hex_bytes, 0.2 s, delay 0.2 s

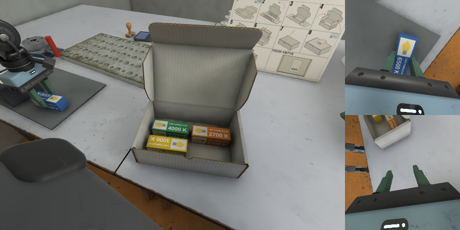R 339 229 175, -46 87 20, 38 0 92, 55. L -417 353 391, 0 100 0, -26 0 -96, 36. Base. Head 33 48. Camera 1143, 0 74 67, 100 0 0

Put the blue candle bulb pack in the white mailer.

8008008008008008007F0859823627800800800C25800800800800800
